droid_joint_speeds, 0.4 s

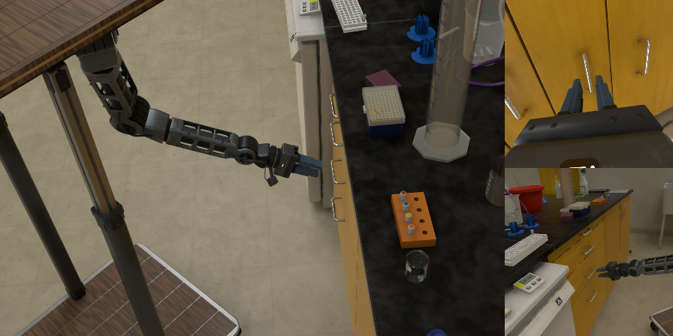R joints 119 -20 -62 78 -26 0 -85, 737 -312 617, 58 -73 -36, -26 25 -93, 27. Torso joints 365. Camera -342 -1262 2118, 46 53 -72, 69 -72 -9

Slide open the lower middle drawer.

[0.64, 0.05, -0.56, -0.29, -0.03, 0.08, -0.01, 0.72, 0.000]
